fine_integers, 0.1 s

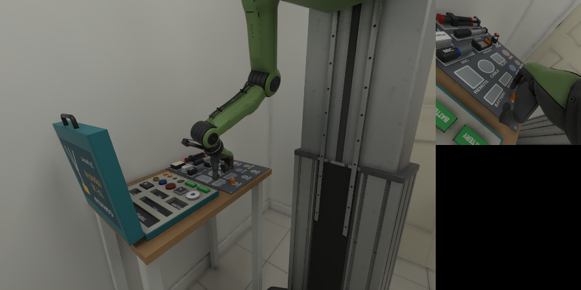R 86 -336 842, -3 -3 -100, -90 -44 5, 21, tips 16 22 107, 17 72 108, 6 44 74, -10 40 66. Base. Camera 460 237 1159, -52 -81 -27, -83 55 -6
8642,-33587,84236,26243,-16401,-174,2103,1639,2201,10658,1661,7239,10759,645,4369,7405,-987,4047,6583,0,0,0

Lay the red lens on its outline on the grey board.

13756,-36108,84324,26113,-16166,-60,2999,1537,1560,10722,1638,7791,10804,646,4330,7351,-991,4083,6554,2,0,0
